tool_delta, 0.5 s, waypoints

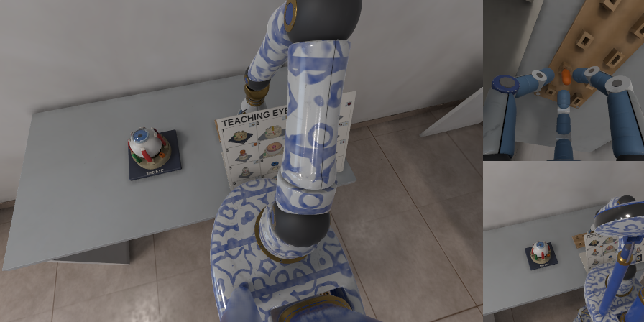R 42 700 501, -1 100 8, -25 -8 96, 27, tips 0 -22 147, 19 11 147, -18 11 147. Base. Head -15 64. Camera 762, 0 90 44, 100 0 0

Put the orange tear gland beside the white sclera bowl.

R500499509500500500499t500502501i498499501m501499501 B500500500 E500500
